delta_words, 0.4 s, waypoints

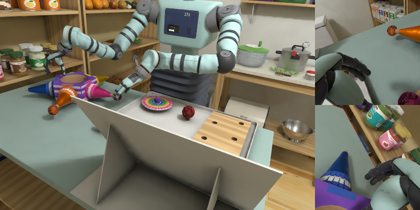R -462 354 969, 0 100 0, -99 0 10, 64, tips 13 1 105, 18 78 106, 3 78 105. L -134 386 845, -43 88 22, 47 1 88, 59, tips 12 -3 104, 18 -75 106, 3 -75 105. Base. Camera 470, 3 45 89, 100 -6 0

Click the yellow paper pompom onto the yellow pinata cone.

R right 9 near 36 ccw 26 open 1t500499500i500500500m500500500 L left 6 up 9 near 34 tipnear 16 cw 11 tipright 14 open 1t500499500i500500500m500500500 B500500500
